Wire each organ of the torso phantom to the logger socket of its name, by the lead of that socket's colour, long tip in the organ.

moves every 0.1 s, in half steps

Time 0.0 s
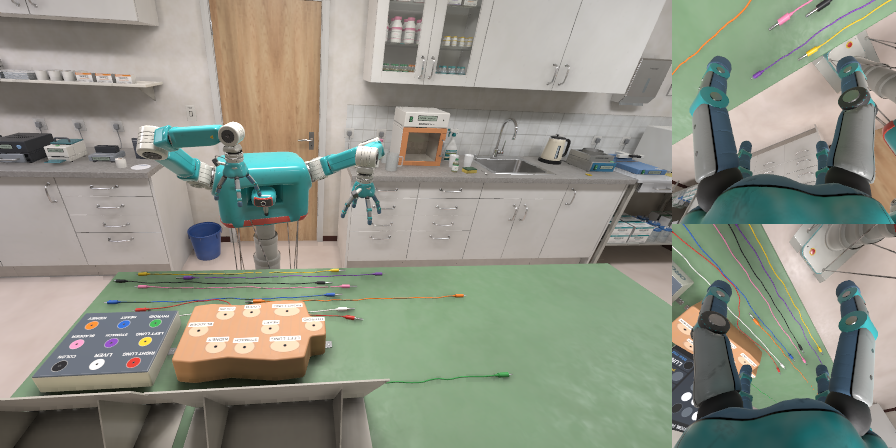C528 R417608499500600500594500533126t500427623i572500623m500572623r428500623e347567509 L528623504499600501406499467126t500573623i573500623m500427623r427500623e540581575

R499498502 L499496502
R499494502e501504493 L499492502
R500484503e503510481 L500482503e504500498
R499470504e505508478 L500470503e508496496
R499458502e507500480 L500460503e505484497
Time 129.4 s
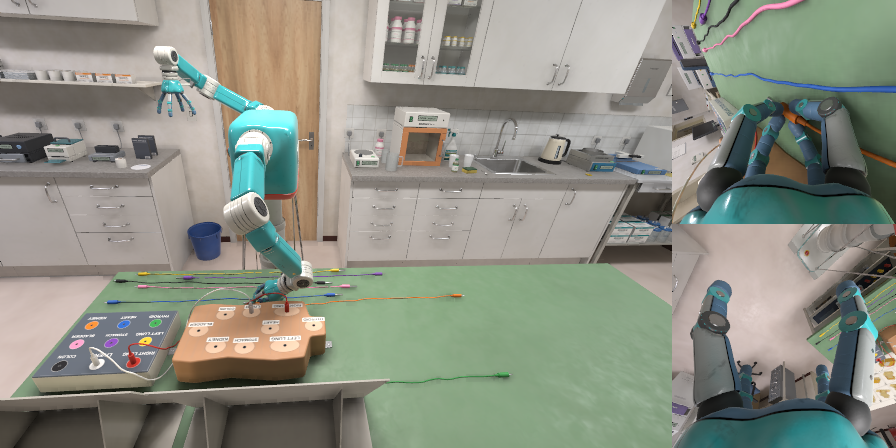C528 R328556601500600500509500400126t500427623i572500623m500572623r428500623e343535662 L440688453425565507553554565011t500517621i510500623m500493623r484500622e444592433

Li494500500m500501500
Li494500499m500501499
Lt500490496i479500486m500521486r516500492
Lt500478486i465500466m500537465r532500476
Lt500470476i459500448m500543447r540500461
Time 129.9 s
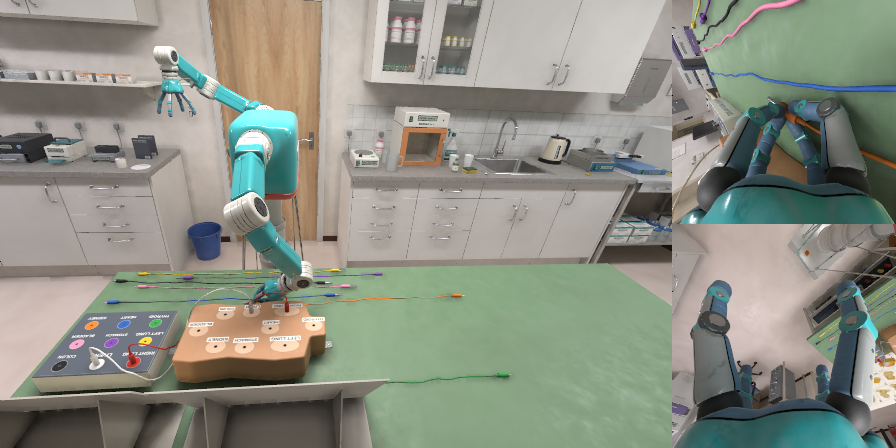C528 R328556601500600500509500400126t500427623i572500623m500572623r428500623e343535662 L440688453424565507553554565007t500515621i506500623m500495623r486500621e444592433

Lr538500462
Li461500451
L502508501t500474479m500540449r539500461
hold
hold
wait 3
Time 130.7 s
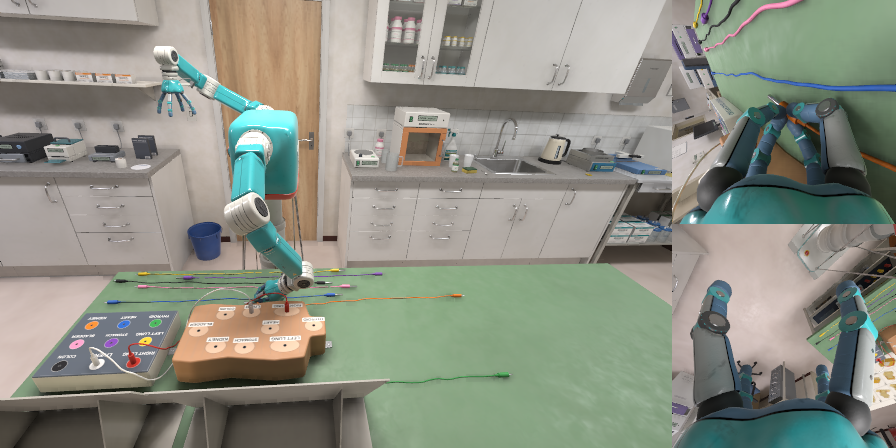C528 R328556601500600500509500400126t500427623i572500623m500572623r428500623e343535662 L440688453424564507552554565003t500513620i505500622m500496622r486500621e444592433

L502502501
L504492501
L504480501
L504468501t500475481i462500456m500538455r537500465
L506464499t500480486i466500466m500534466r532500473
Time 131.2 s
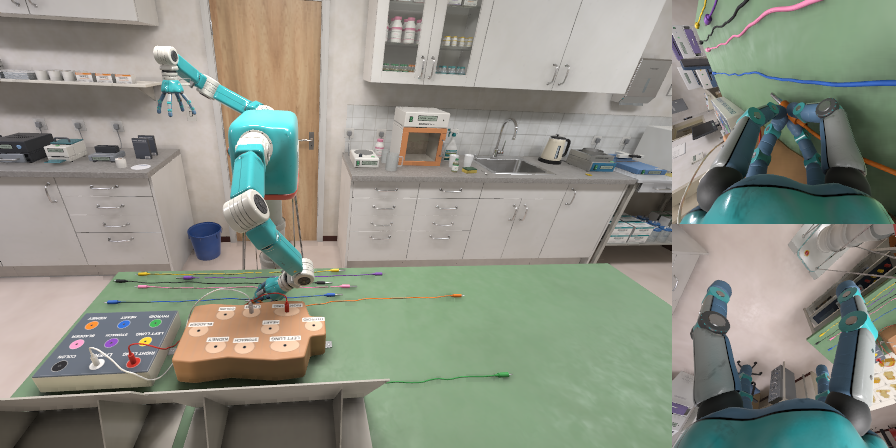C528 R328556601500600500509500400126t500427623i572500623m500572623r428500623e343535662 L441684453425565508553554566002t500513620i505500622m500498622r486500621e444588432

L506468499t500482488i468500470m500532470r530500477
L504480501m500532469
hold
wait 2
L500498500
hold
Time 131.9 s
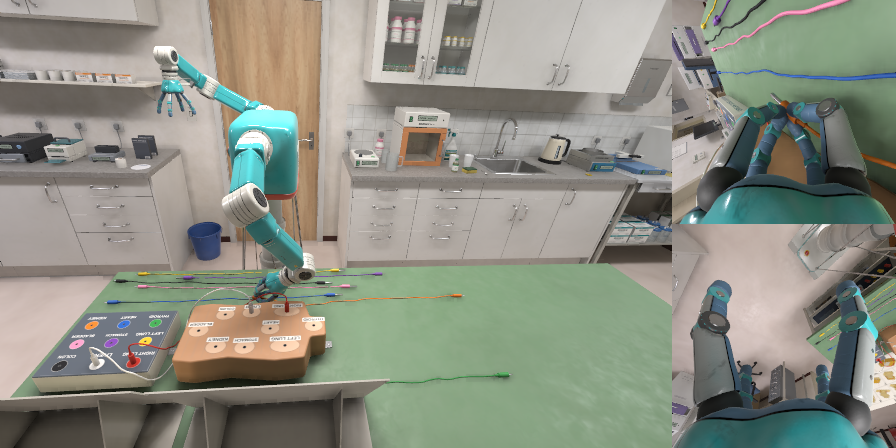C528 R328556601500600500509500400126t500427623i572500623m500572623r428500623e343535662 L441680453425566508553553566002t500513620i506500622m500498622r486500621e444584431

L501488498
L506470499
L510448501490504499500
L513424500475510495500e494430492
L514406493464516493500
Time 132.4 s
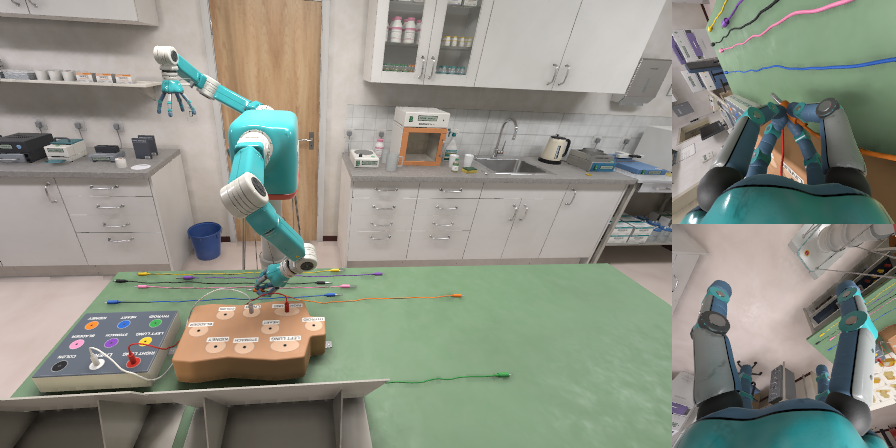C528 R328555601500600500509500400126t500427623i572500623m500572623r428500623e343534662 L443670452426568505557558559002t500513620i506500623m500498622r486500621e444575430

L512400486455522491500
L511404475448526488500
L508412462446530486500
L504426449446532484500
L499440436447532479500
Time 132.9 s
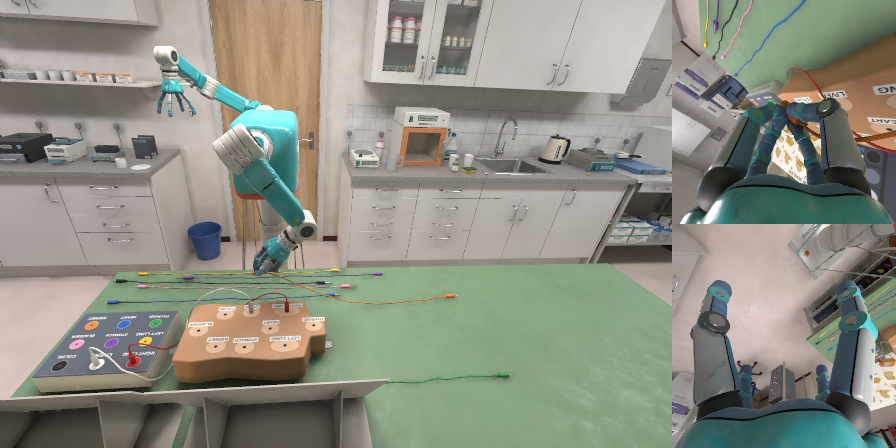C528 R328556601500600500509500400126t500427623i572500623m500572623r428500623e343534662 L446645443435575488574566511002t500513620i506500623m500498622r486500621e443545434

L494454430448532478500
L490466424450534476500
L489476420449534473500
L488482417452534470500e489464519
L487482419453534469500
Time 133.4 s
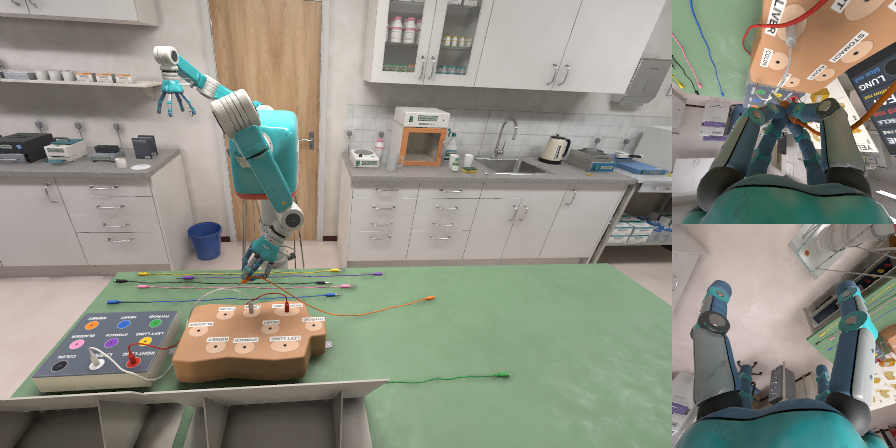C528 R328556601500600500509500400126t500427623i572500623m500572623r428500623e343534662 L443637421447580471582539459002t500513620i506500623m500498622r486500621e440528441

L483480418454534467500
L474478419459534465500
L469472419460534464500
L458478426463534464500
L446496437465532463500
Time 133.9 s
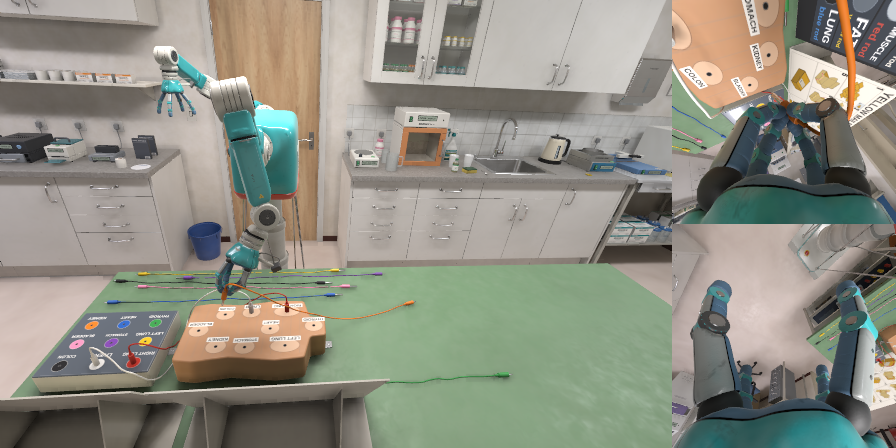C528 R328556601500600500509500400126t500427623i572500623m500572623r428500623e343534662 L436632399462581455568491427002t500513620i506500623m500498622r486500621e438521446

L453534456473526467500
L475578479479520475500
L497596495487512484500
L504582498
L502558501
